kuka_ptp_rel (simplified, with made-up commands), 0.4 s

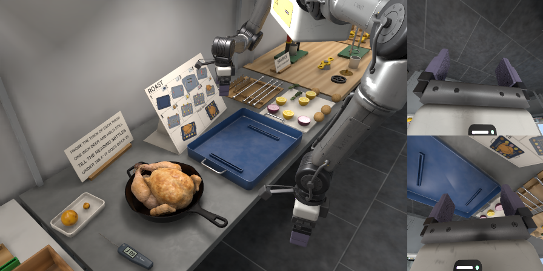R joints 7 30 -53 128 25 -107 63, 261 -120 220, 0 0 -100, 0 -100 0, 94. L joints -10 100 -63 108 65 -18 7, 151 587 210, 0 0 -100, -42 -91 0, 94. Torso joints 582. Base. Camera 433 1095 875, -6 -80 -60, -100 8 0

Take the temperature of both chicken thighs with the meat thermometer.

R: PTP_REL {A1 -0.02, A2 0.08, A3 0.03, A4 0.04, A5 0.03, A6 0.01, A7 -0.01}
L: PTP_REL {A1 0.03, A2 -0.05, A3 -0.02, A4 0.04, A5 -0.14, A6 -0.04, A7 0.13}
SET_base({forward 72.3, left 72.4, turn_left -12.53})
